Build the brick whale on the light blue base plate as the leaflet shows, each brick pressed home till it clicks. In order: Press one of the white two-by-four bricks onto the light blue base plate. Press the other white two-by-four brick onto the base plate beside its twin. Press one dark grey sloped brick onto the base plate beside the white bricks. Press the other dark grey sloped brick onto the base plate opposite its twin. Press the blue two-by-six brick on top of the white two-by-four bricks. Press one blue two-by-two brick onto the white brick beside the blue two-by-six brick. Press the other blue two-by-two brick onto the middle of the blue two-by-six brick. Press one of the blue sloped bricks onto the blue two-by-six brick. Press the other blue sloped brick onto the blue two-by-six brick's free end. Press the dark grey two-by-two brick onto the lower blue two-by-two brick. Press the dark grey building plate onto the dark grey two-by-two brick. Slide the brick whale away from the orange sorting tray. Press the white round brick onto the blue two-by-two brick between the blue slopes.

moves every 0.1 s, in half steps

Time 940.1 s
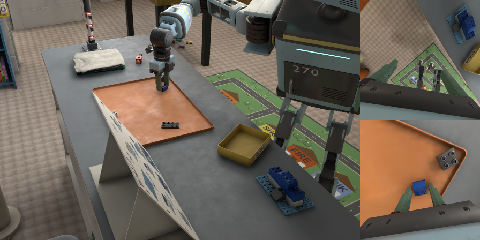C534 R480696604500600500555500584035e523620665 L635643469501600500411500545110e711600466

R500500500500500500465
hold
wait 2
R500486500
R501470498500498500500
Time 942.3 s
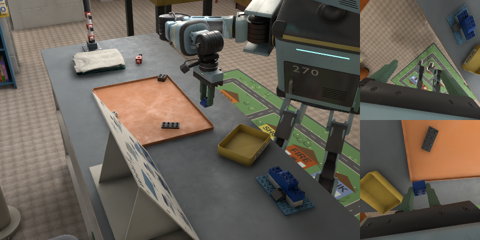C534 R524675535500600500442500582030e489632603 L635643469501600500411501545110e711600466

R568504394500444500500e506518359
R569502392500442500500e520514357
R569502392500444500500e531510366
R568502394498446499500e540508377
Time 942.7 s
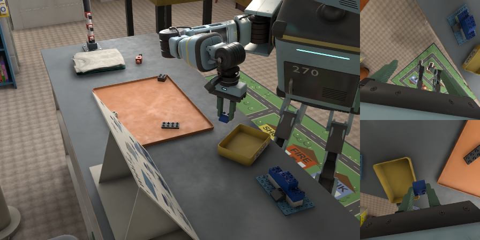C534 R538676512500600501414499551030e493635573 L635643469501600500411501545110e711600466

R568500394498446499500e550504384
R567504395498448499500e558500390
R568502394497450501500
R568502394497452501500
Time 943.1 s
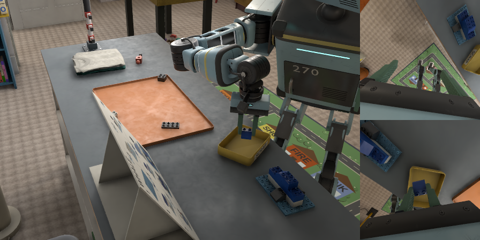C534 R553676490500600501401500515030e505635549 L635643469501600500411501545110e711600466

R569502392497454501500
R568504394498458499500
R566504393498462499500
R565502394498464499500e604480426
